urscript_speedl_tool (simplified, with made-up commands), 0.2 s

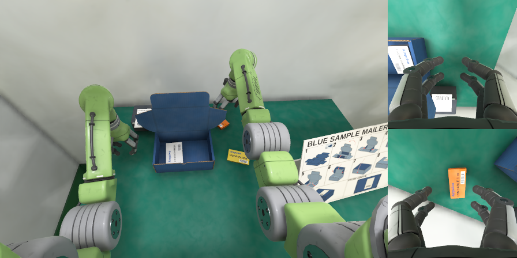R 152 608 585, -8 99 10, -82 0 -58, 78, tips 18 -47 147, 18 47 146, -18 47 147, -18 -47 147. L -261 589 349, -1 100 0, -100 -1 -5, 34, tips 19 25 147, 18 -25 147, -18 -25 147, -18 25 147. Base. Camera 722, 0 80 60, 100 0 0

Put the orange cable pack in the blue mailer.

right: speedl(in_tool([-0.037, 0.038, 0.148, -0.02, -0.01, -0.06]), a=5)
right: rq_move(97)
right: set_thumb([0.000, 0.000, 0.000])
right: set_index([0.000, 0.000, 0.000])
right: set_middle([0.000, 0.000, 0.000])
right: set_ring([0.000, 0.000, 0.000])
left: speedl(in_tool([0.001, 0.003, 0.000, 0.00, 0.00, 0.00]), a=5)
left: rq_move(186)
left: set_thumb([0.000, 0.000, 0.000])
left: set_index([0.000, 0.000, 0.000])
left: set_middle([0.000, 0.000, 0.000])
left: set_ring([0.000, 0.000, 0.000])
set_base([0.000, 0.000, 0.00])
